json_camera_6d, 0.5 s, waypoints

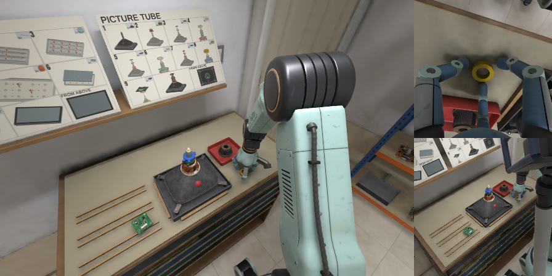R 171 155 783, 0 75 67, -96 19 -22, 53, tips 0 -35 146, 30 17 146, -30 17 146. Base. Camera 662, 0 -74 -67
{"arm": {"position": [0.171, 0.155, 0.783], "rotation": [0.293, 0.638, -0.712, -0.956, 0.194, -0.220], "gripper": 0.053, "thumb": [0.000, -0.035, 0.146], "index": [0.030, 0.017, 0.146], "middle": [-0.030, 0.017, 0.146]}, "base": [0.000, 0.000, 0.000]}

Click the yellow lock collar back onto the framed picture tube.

{"arm": {"position": [0.171, 0.155, 0.783], "rotation": [0.293, 0.638, -0.712, -0.956, 0.195, -0.219], "gripper": 0.039, "thumb": [0.000, -0.028, 0.146], "index": [0.024, 0.014, 0.146], "middle": [-0.025, 0.014, 0.146]}, "base": [0.000, 0.000, 0.000]}
